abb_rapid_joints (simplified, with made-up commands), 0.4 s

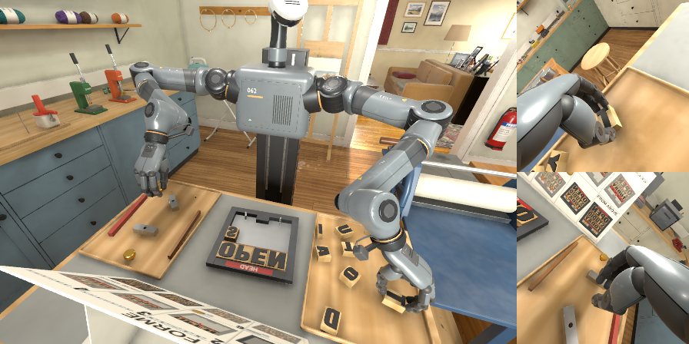R joints 37 93 -47 139 50 -59 66, 505 -232 112, -1 -1 -100, 100 9 -1, 18, tips 17 29 124, 25 64 124, 6 64 124, -13 40 67. L joints 59 77 -76 103 52 -86 120, 590 423 37, 0 0 -100, -27 -96 0, 37, tips 16 -20 123, 26 -74 125, 6 -74 124, -13 -40 62. Torso joints 648. Base. Camera 945 201 538, -80 -23 -55, -29 96 2
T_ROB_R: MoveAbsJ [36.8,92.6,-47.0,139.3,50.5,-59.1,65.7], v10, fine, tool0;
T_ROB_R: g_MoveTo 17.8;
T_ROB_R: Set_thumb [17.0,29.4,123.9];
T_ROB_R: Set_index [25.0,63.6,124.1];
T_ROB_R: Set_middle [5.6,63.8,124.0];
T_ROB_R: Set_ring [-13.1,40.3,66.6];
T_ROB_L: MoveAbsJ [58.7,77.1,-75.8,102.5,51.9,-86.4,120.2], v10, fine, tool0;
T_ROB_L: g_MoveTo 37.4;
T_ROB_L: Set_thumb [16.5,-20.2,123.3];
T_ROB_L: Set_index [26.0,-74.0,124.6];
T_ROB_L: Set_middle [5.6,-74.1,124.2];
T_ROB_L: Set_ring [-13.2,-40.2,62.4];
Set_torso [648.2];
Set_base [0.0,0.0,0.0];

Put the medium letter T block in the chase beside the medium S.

T_ROB_R: MoveAbsJ [36.9,92.5,-47.0,139.2,50.6,-59.2,65.6], v10, fine, tool0;
T_ROB_R: g_MoveTo 17.6;
T_ROB_R: Set_thumb [17.0,29.8,124.3];
T_ROB_R: Set_index [24.9,63.8,124.1];
T_ROB_R: Set_middle [5.6,64.0,124.1];
T_ROB_R: Set_ring [-13.1,39.6,66.6];
T_ROB_L: MoveAbsJ [62.9,80.3,-74.7,107.6,55.0,-89.3,117.4], v150, fine, tool0;
T_ROB_L: g_MoveTo 22.4;
T_ROB_L: Set_thumb [17.5,-32.8,121.0];
T_ROB_L: Set_index [25.0,-67.0,123.5];
T_ROB_L: Set_middle [5.6,-68.0,122.4];
T_ROB_L: Set_ring [-13.2,-40.2,58.8];
